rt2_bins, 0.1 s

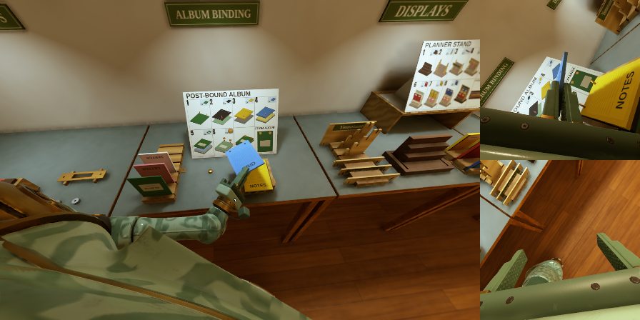R 305 -433 421, 42 -10 -90, -21 -98 1, 110. L 425 160 146, 98 -10 18, 15 -28 -95, 6. Base. Head 26 49. Camera 112 34 590, 59 28 -75, 43 -90 0

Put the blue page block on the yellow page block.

0 128 128 128 128 128 128 0 127 122 124 137 134 118 255 128 128 128 128 128
